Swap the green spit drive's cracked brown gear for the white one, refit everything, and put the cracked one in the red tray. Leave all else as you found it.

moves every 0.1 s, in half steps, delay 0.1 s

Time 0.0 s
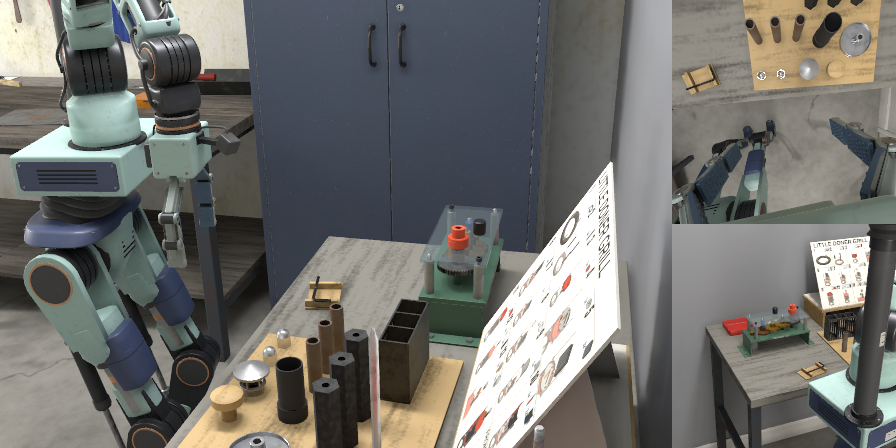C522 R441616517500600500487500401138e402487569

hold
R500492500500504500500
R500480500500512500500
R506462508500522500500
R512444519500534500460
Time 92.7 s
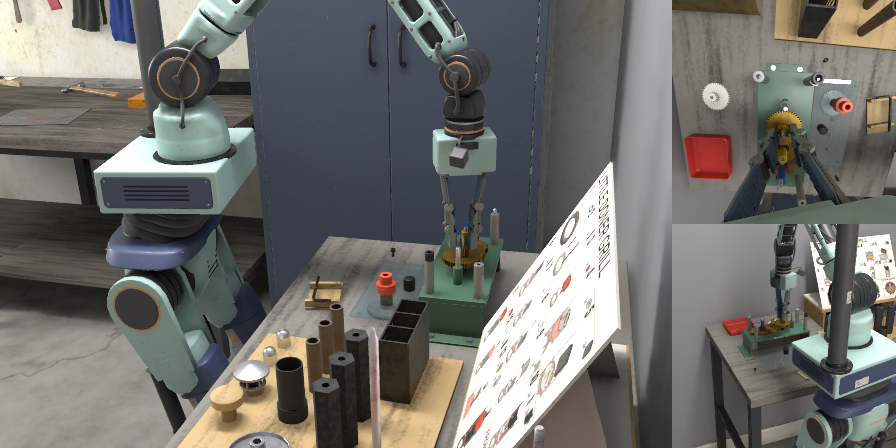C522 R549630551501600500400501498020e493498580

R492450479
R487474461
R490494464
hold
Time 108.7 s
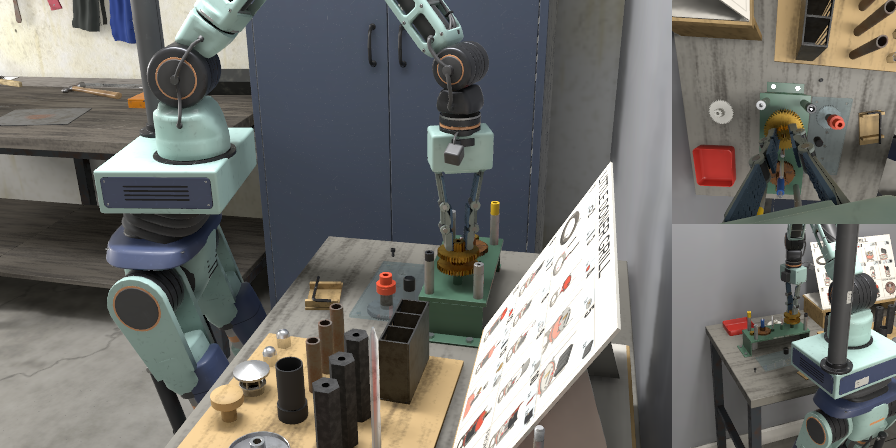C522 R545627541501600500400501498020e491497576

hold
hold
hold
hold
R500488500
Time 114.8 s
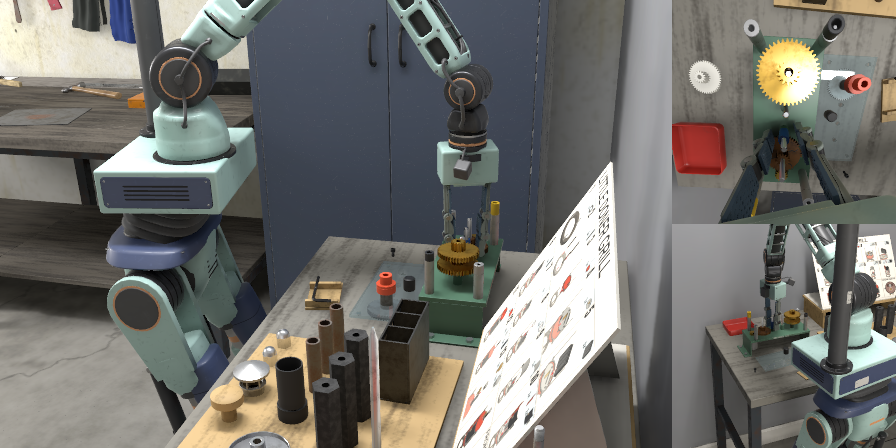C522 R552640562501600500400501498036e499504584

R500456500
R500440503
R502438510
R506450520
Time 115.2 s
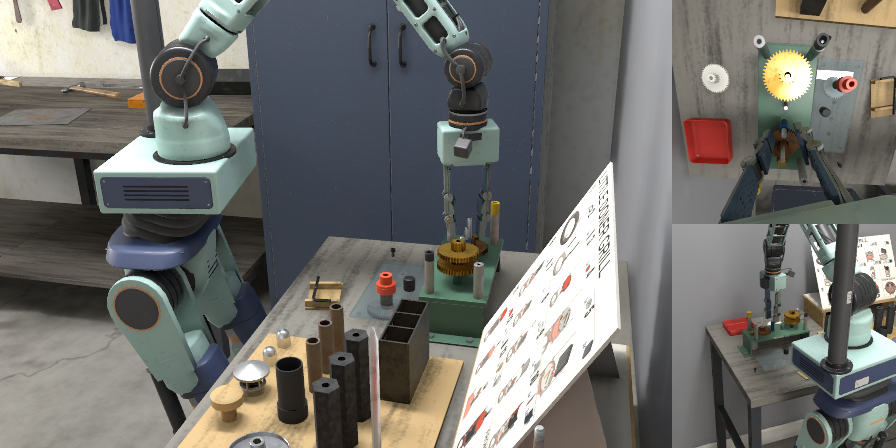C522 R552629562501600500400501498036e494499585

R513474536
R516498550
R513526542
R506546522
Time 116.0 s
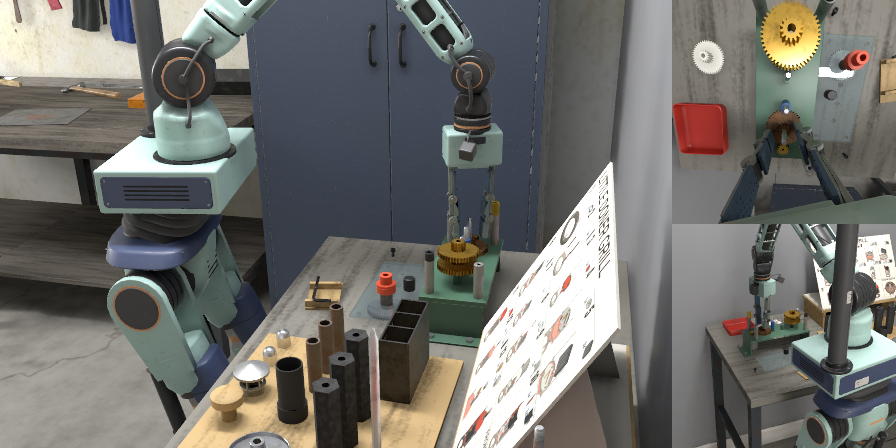C522 R555637572500600500400500498036e497502591

R500512500
R500504500500500500463
hold
R500502500
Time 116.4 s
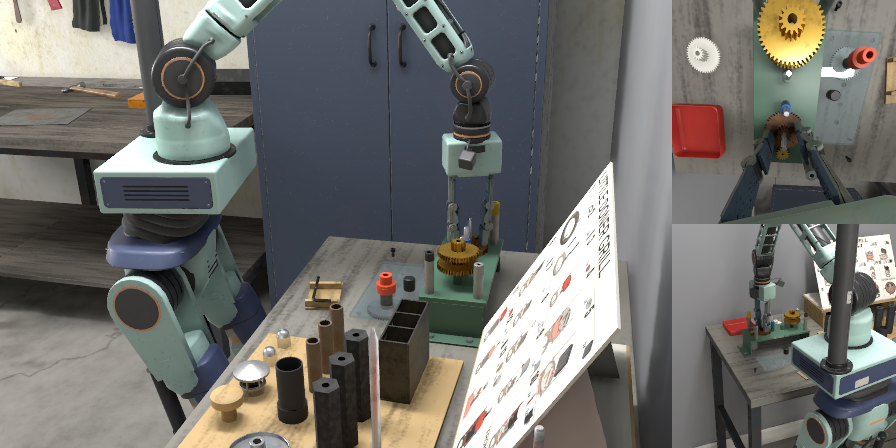C522 R555640572500600500400500498033e499504590

hold
hold
hold
hold
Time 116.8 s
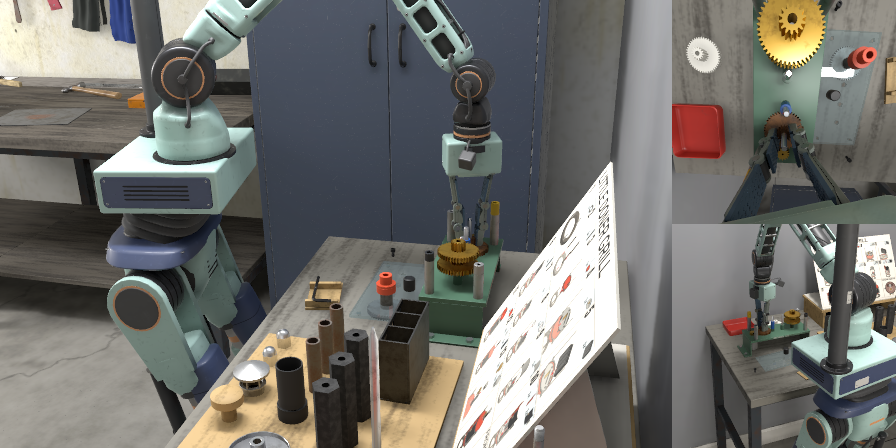C522 R555640572500600500400500498019e499504590

R500488500
R500472500
R500450500
R500432500
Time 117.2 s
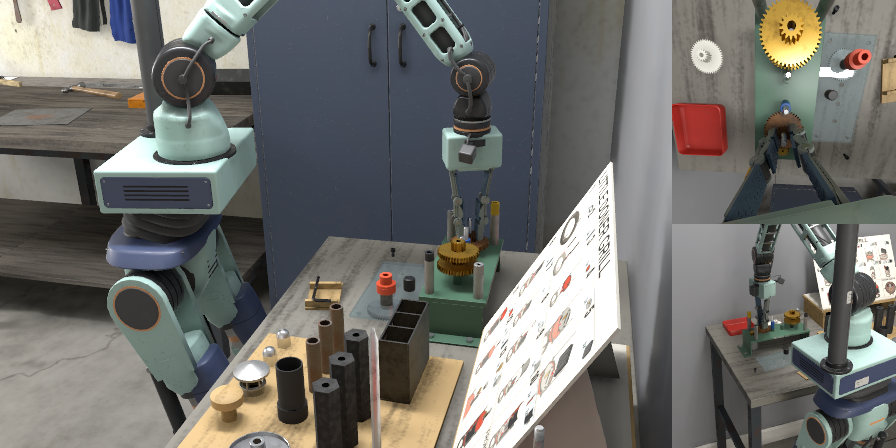C522 R555636572500600500400500498019e498503591

R500422500
R499422501
R495436514
R490456529
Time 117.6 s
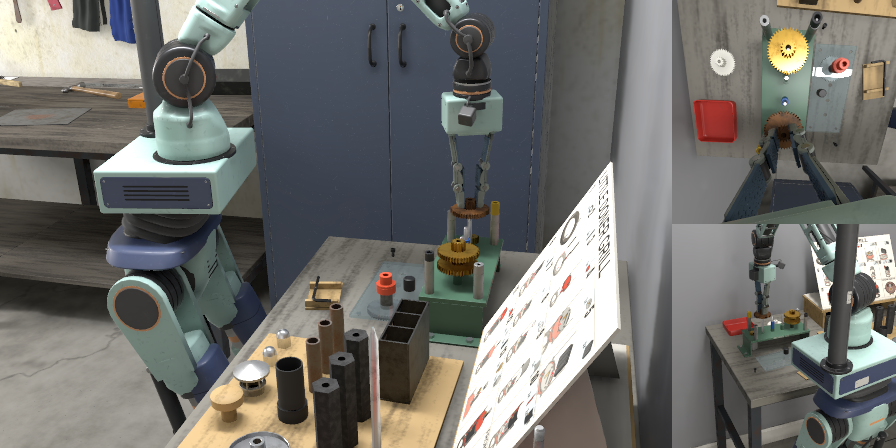C522 R555619573501600500400501498019e490495591

R478476556
R467492582
R462500596
R462504596
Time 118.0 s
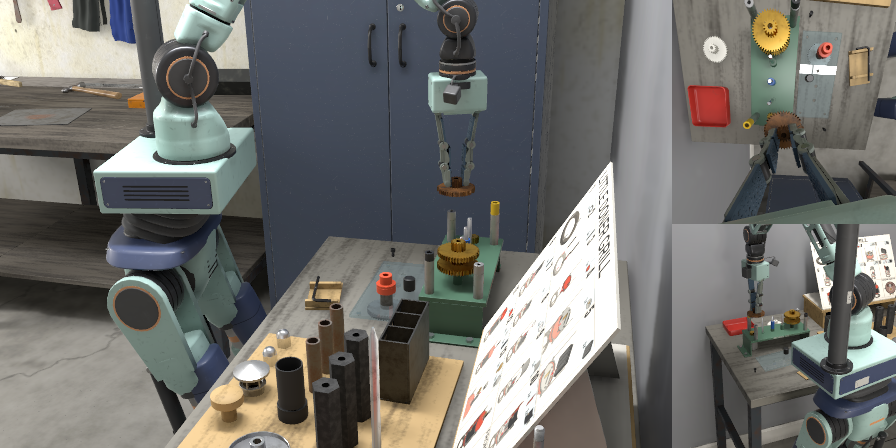C522 R549615587501600500400501498019e482490596

R463514589
R469528580
R478554556
R488578530
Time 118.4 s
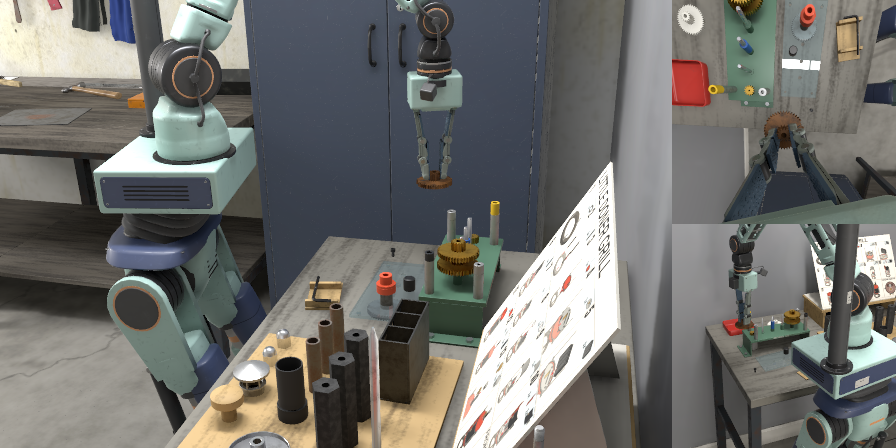C522 R542619605501600500400501498019e478489604

R496592513
R499594501
R500594500
R500590500
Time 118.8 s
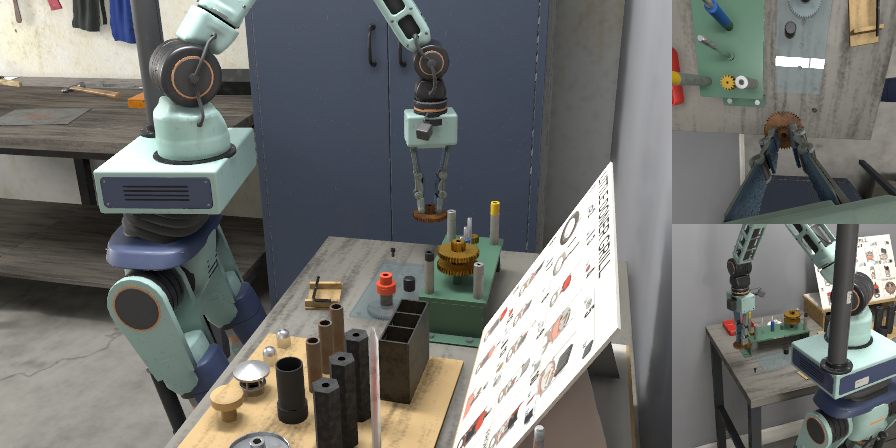C522 R541639608500600500400500498019e488497608

R500578500
R500560500
R500542500
R500528500
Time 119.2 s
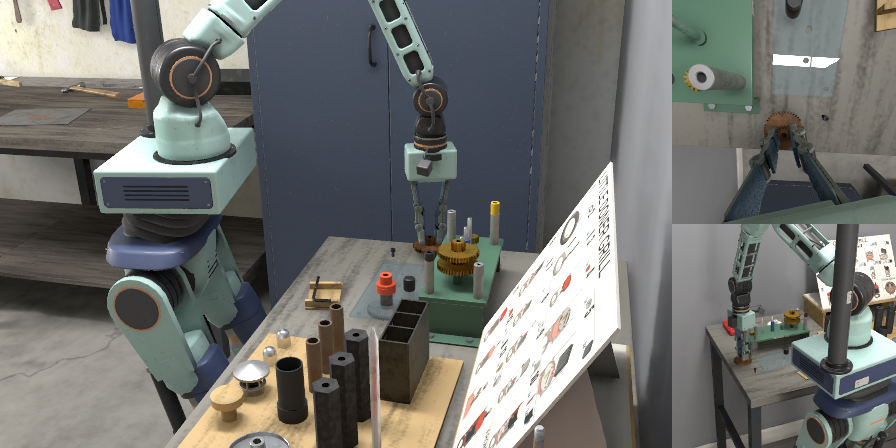C522 R541655608500600500400500498019e498508609

R500514500
R500506500500500500518
R500502500
hold
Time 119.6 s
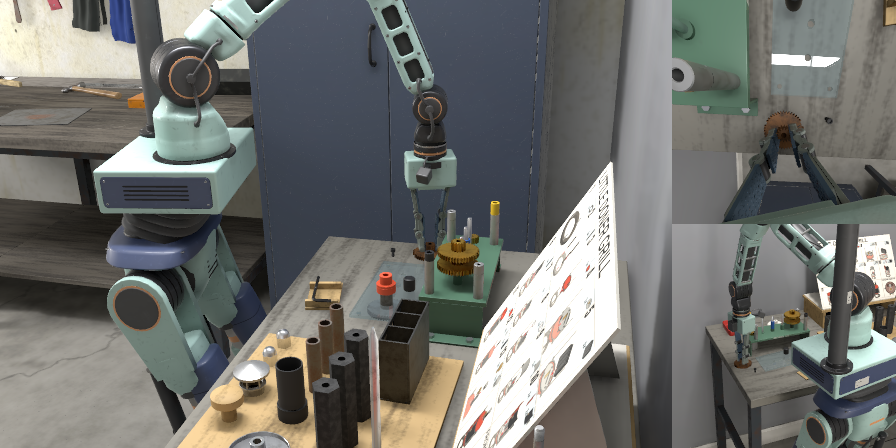C522 R541658608500600500400500498022e500510609

hold
hold
hold
R500486500
R500470500
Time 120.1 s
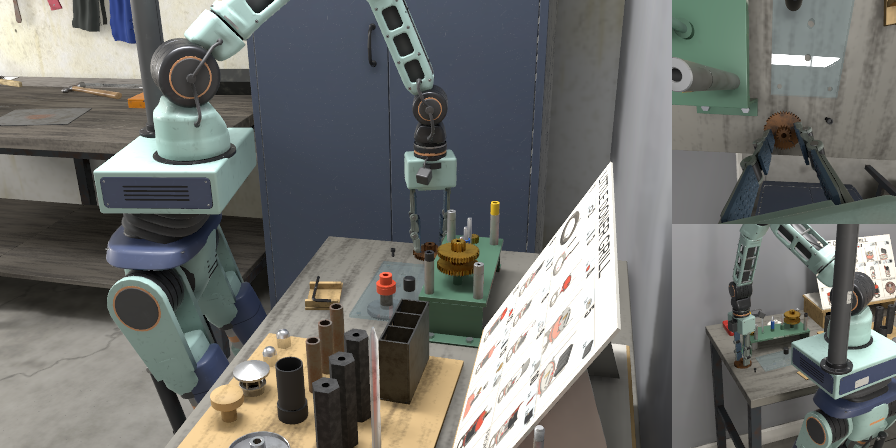C522 R541658608500600500400500498037e500511609

R500444500
R499422499
R500408500
R500404500
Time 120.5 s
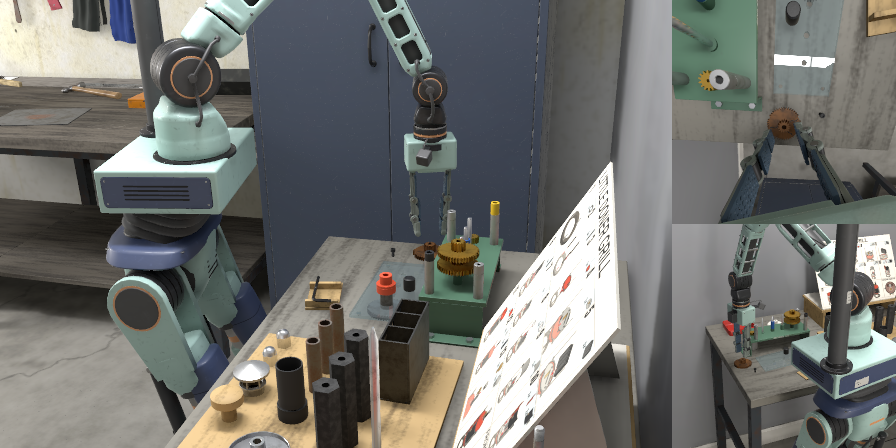C522 R541647608501600500400501498037e494503609

R501404496
R505410491500500500505
R519426471
R532450445499500501500
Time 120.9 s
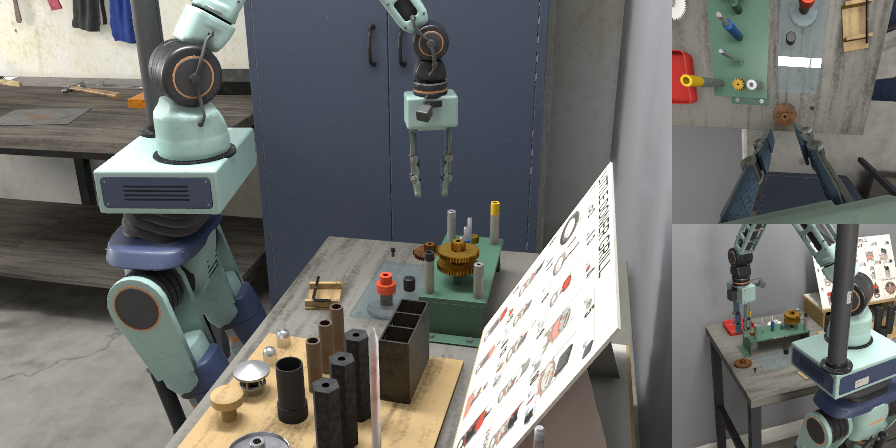C522 R541626607501600501400501498038e481491606

R547476426
R555494412
R556502408
R556502408
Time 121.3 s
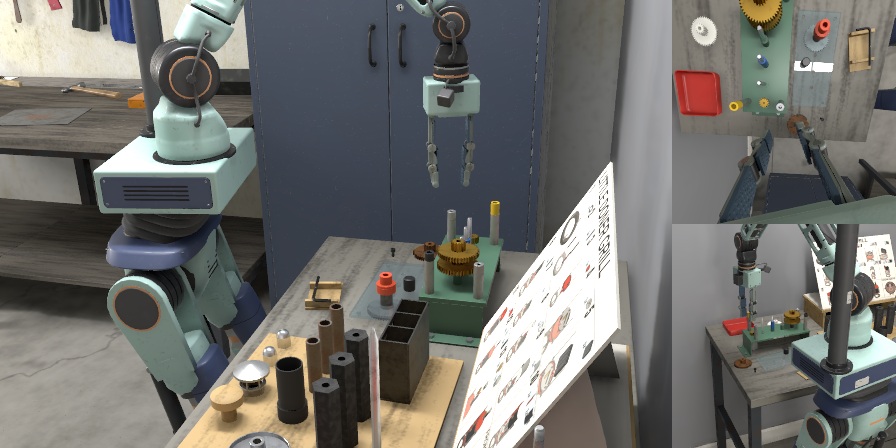C522 R550619592500600500400500498042e484492600

R556500408
R556500408
R556500408
R556500408
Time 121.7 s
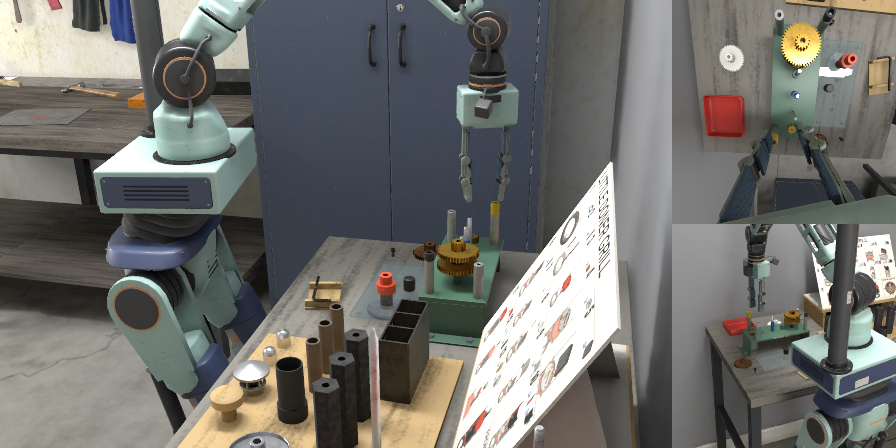C522 R563619572500600500400500498042e494499591

R555500409
R555500409
R556500408
R556502408
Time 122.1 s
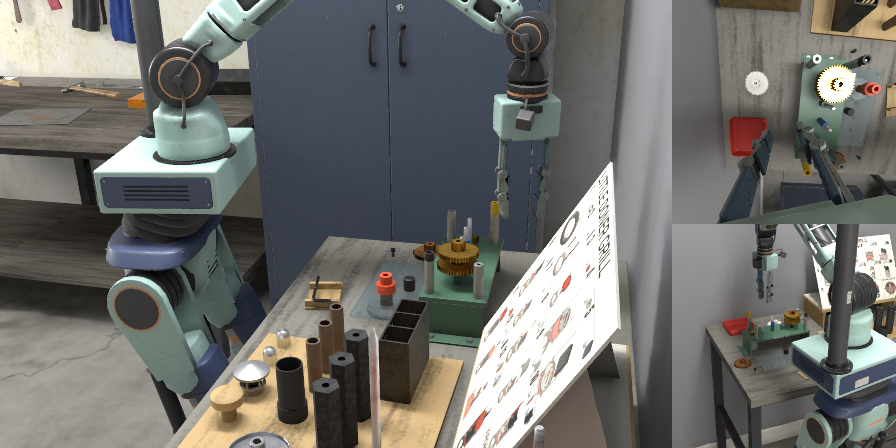C522 R575618552500600500400500498042e503509581

R552512415
R546526425
R532552448
R519576474
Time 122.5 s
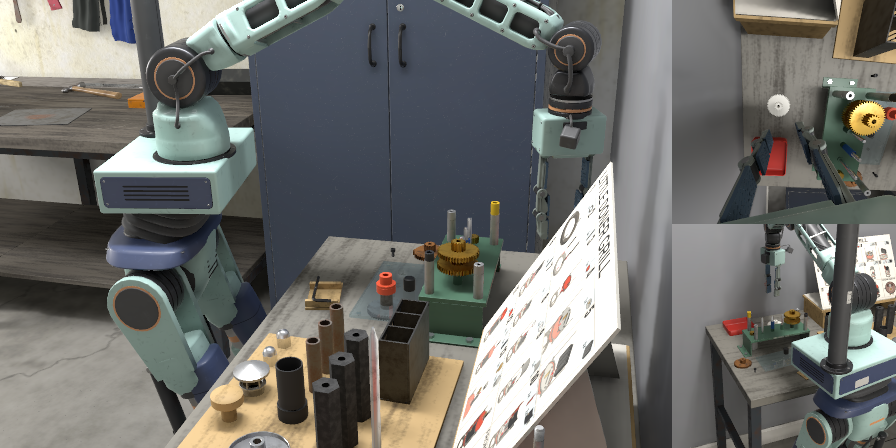C522 R586621533500600500400500498042e511524568

R508588491
R504584498
R500562500
R500536500
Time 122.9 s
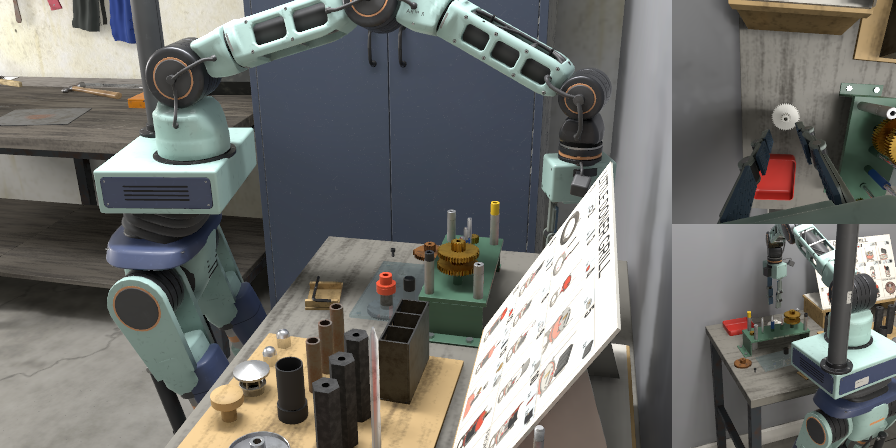C522 R588639529500600500400500498042e515537564

R500516500
hold
R500502500
hold
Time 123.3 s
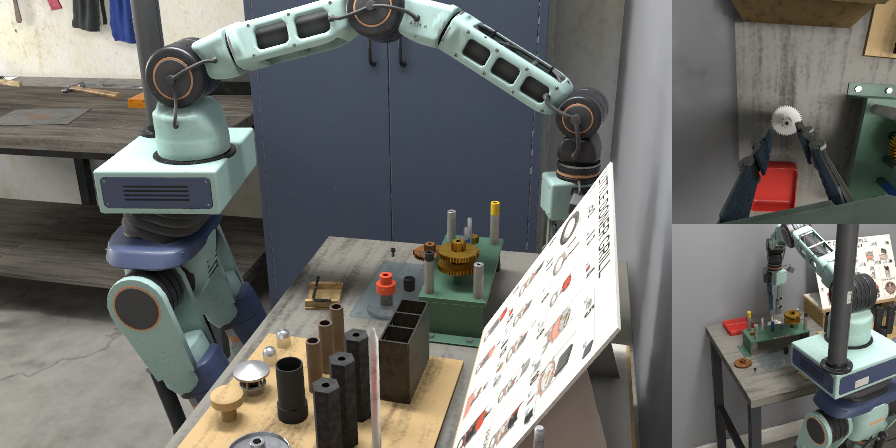C522 R589644529500600500400500498042e516539564

hold
R497508500
R497516500
R494530500
R493540499
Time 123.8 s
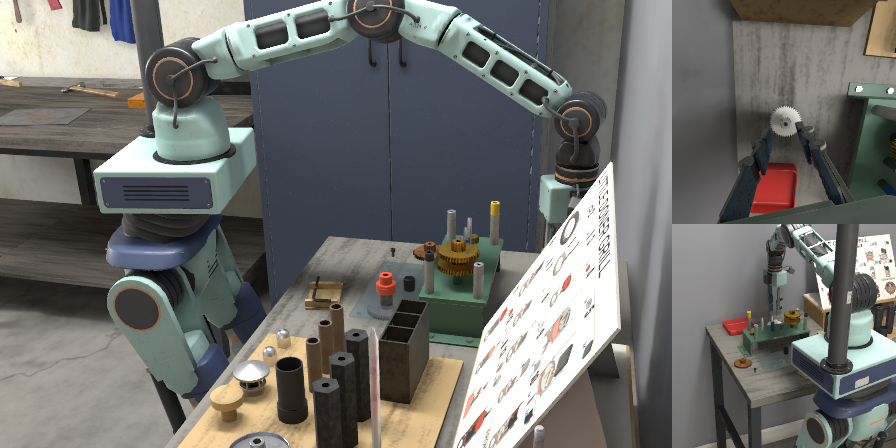C522 R588646529500600500400500498042e516540564

R496544499
R500542500
R500532500
R500520500
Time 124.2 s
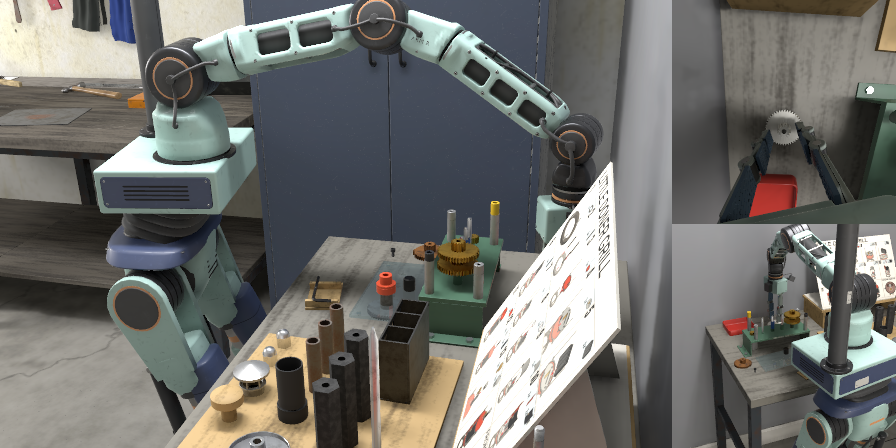C522 R587655529500600500400500498042e517545563

R500508500
R500504500500500500460
R500502500500500500460
R500502500500500500460
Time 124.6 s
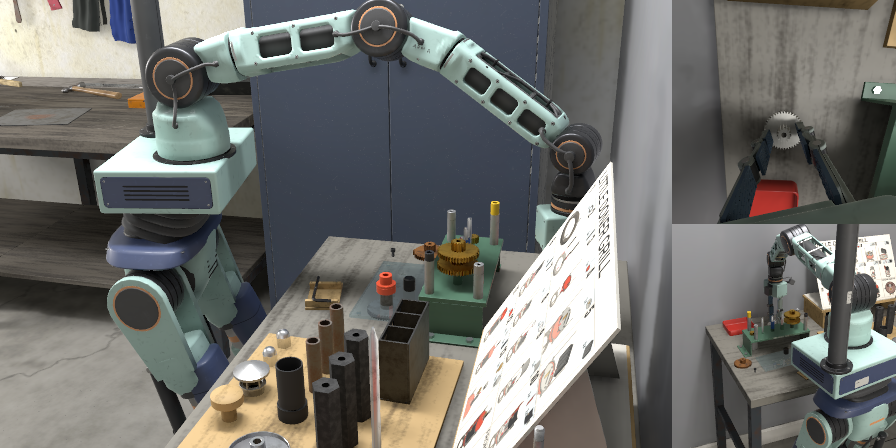C522 R587658529500600500400500498040e517547563

hold
hold
hold
hold
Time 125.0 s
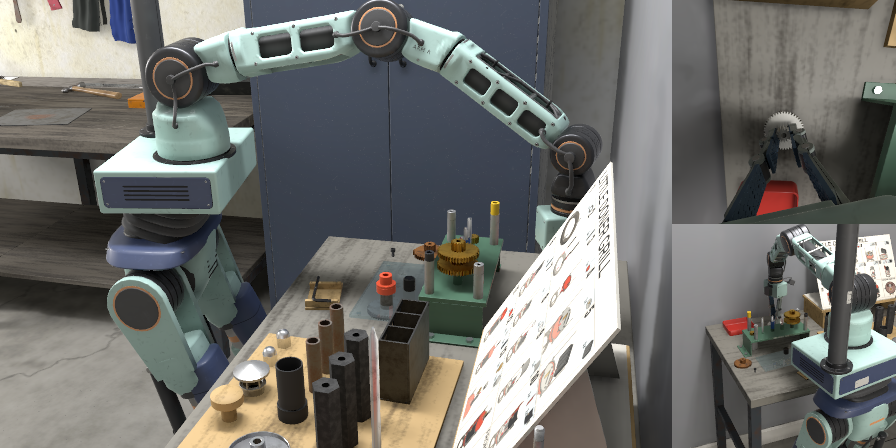C522 R587658529500600500400500498019e517547563

R500488500
R500472500
R500448500
R500430500
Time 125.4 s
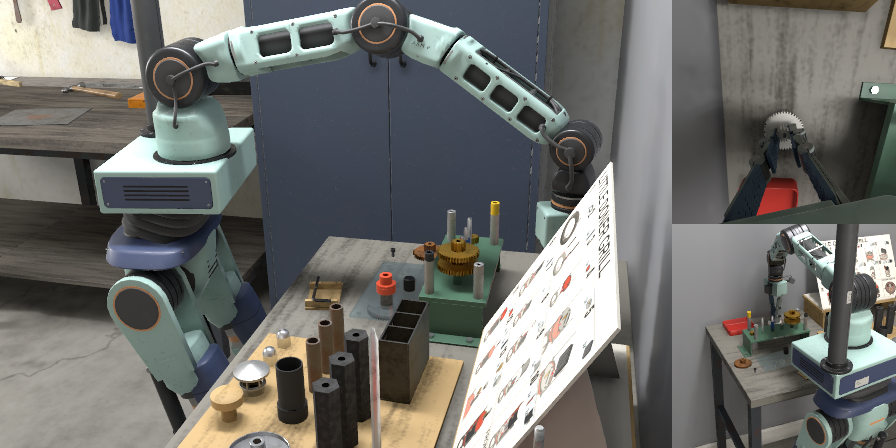C522 R587655529501600500400501498019e517545563

R500414500
R497410503
R492408509
R484412520
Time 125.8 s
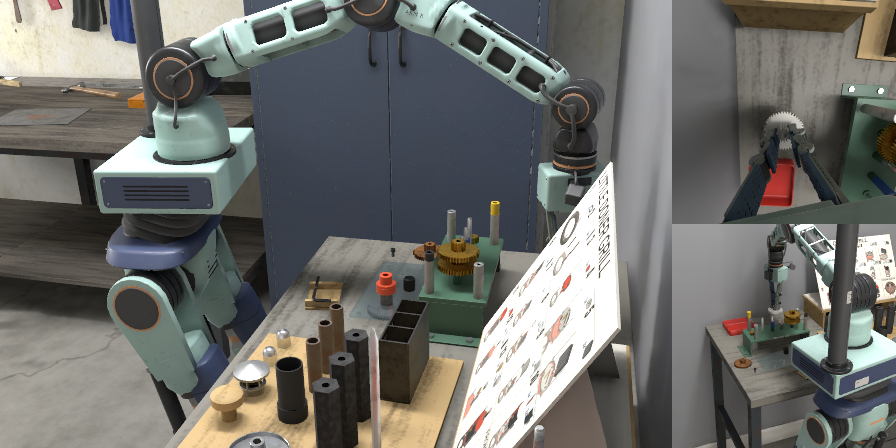C522 R587637529501600500400501498019e514533565

R473418538
R461428554
R451446567
R444464574
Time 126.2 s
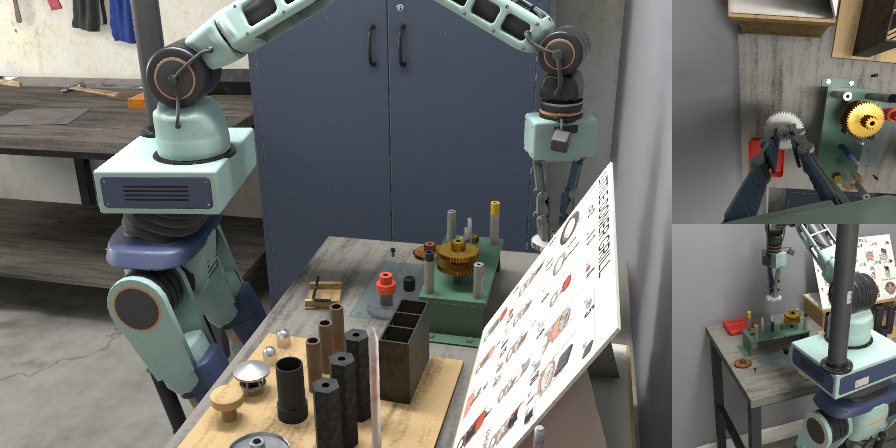C522 R581620537501600500400501498019e507516572

R440482578
R440494581
R440500581
R440500581
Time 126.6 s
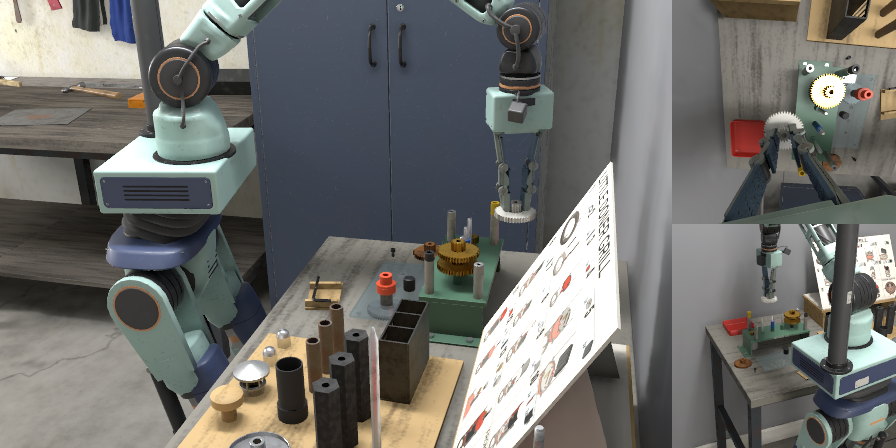C522 R569615554501600500400501498019e497502582

R444500574
R454504561
R470518541
R487530520
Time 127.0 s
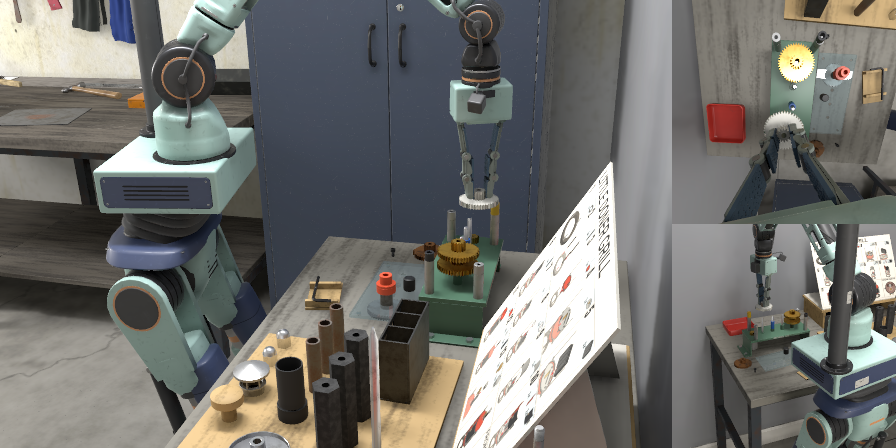C522 R557615570501600500400501498019e488494590

R496532507
R499524501
R499514499
R500506500
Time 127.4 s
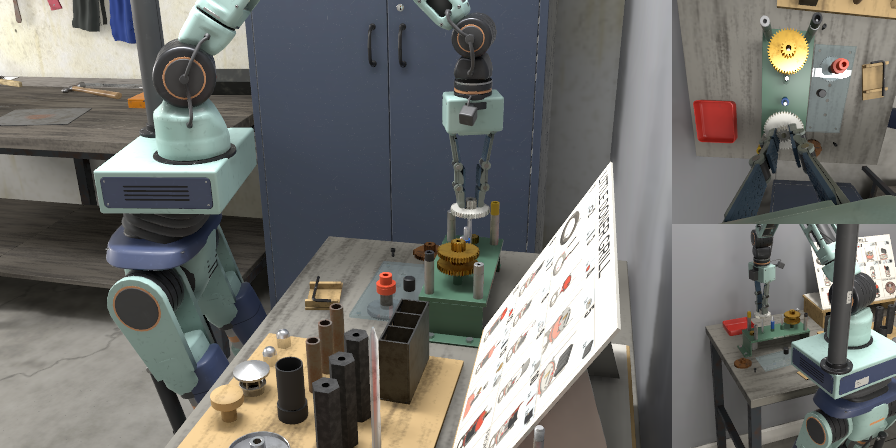C522 R555621572500600500400500498019e490495591

hold
hold
hold
R500508500
R500520500
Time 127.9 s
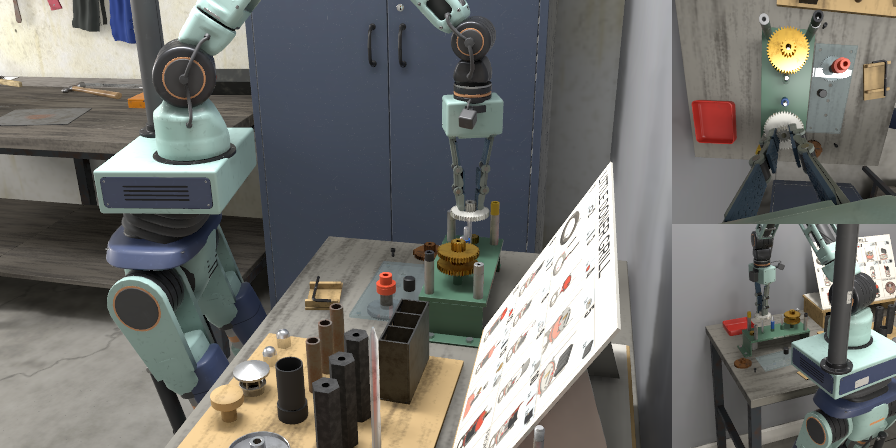C522 R555622572500600500400500498019e490496591

R500534500
R500546500
R500556500
R500558500
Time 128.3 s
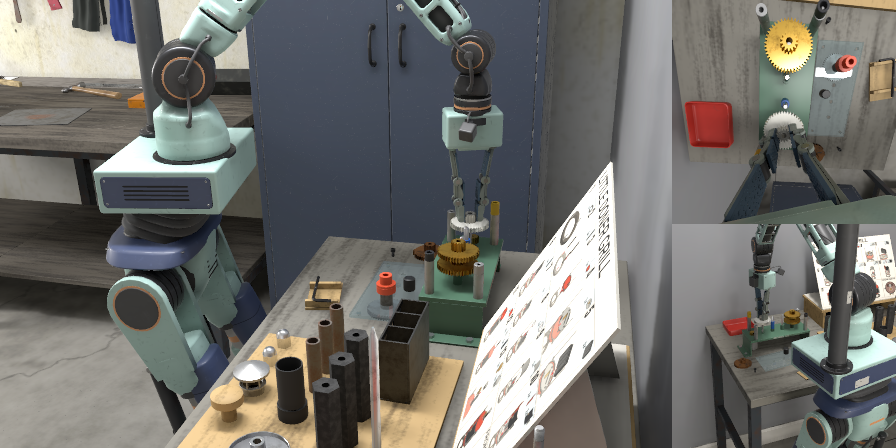C522 R555629572500600500400500498019e494499591

R500546500
R500528500
R499514501
hold
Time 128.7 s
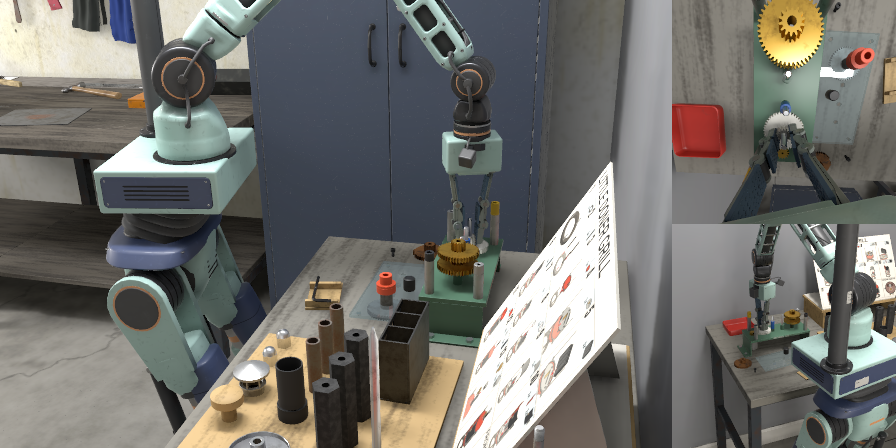C522 R555639572500600500400500498019e499504590

R500502500
hold
hold
R500502500500500500518
hold
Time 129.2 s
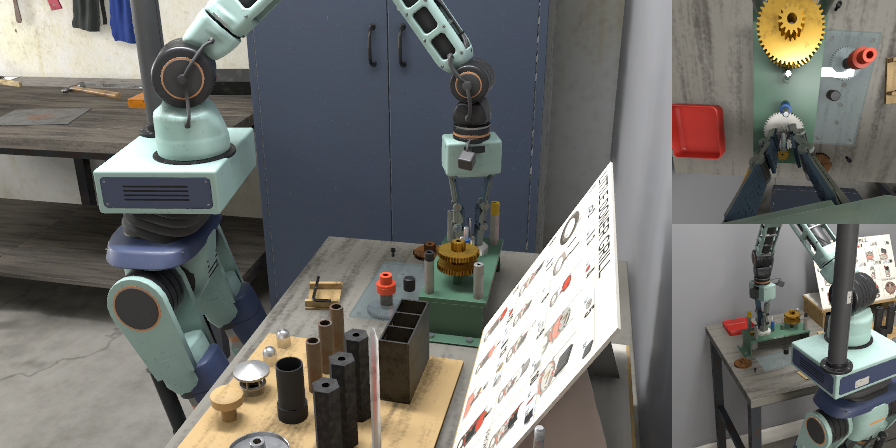C522 R555640572500600500400500498019e499504590

hold
hold
hold
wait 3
R500488500
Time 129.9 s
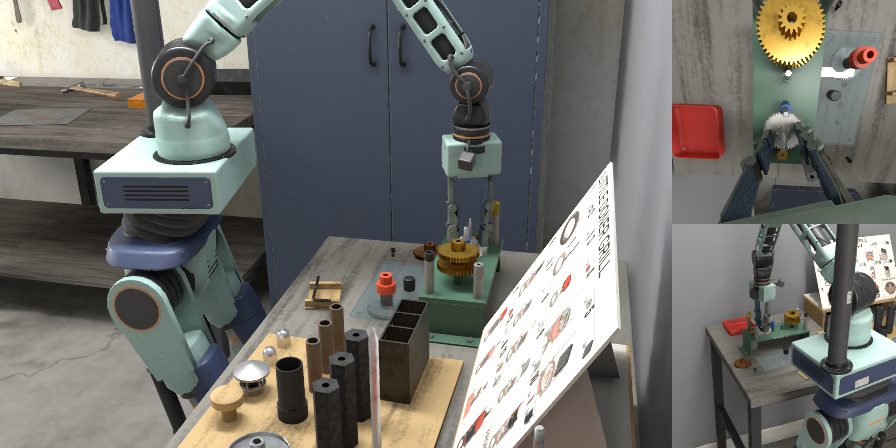C522 R555640572500600500400500498037e499504590

R500476500
R500454500
R499438499
R497438492
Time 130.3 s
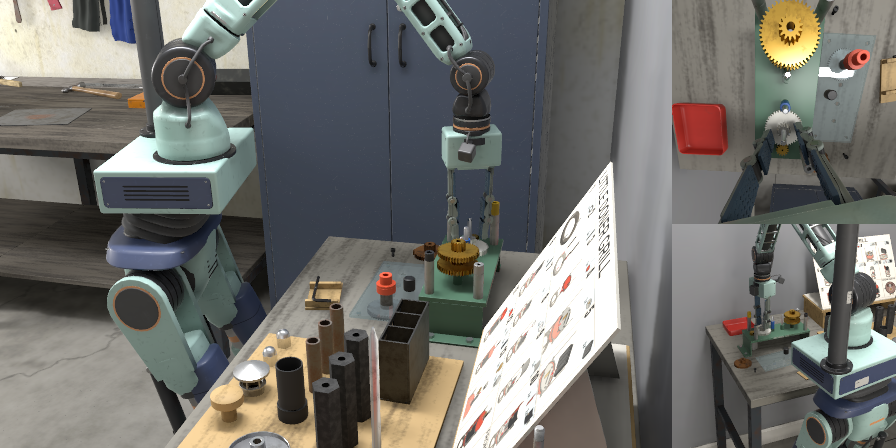C522 R555635572501600500400501498037e497501590

R494450480
R490474461
R486498448
R489526459
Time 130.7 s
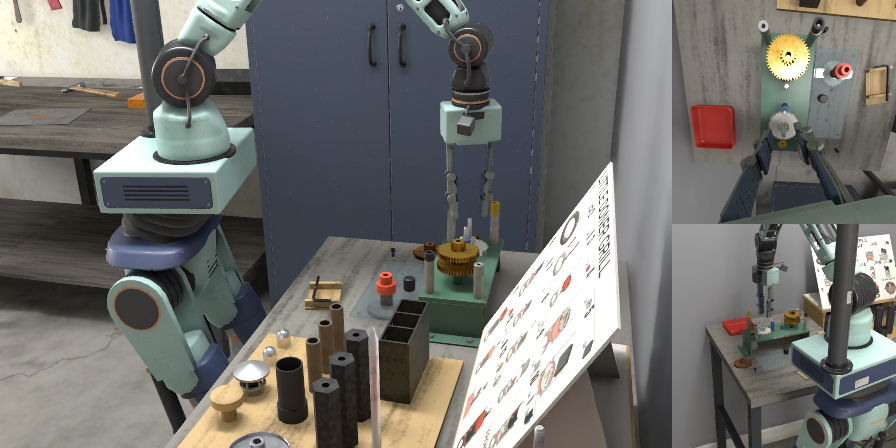C522 R553624568501600500400501497037e491496589

R494546478
R498558493
R499558499
R499544501
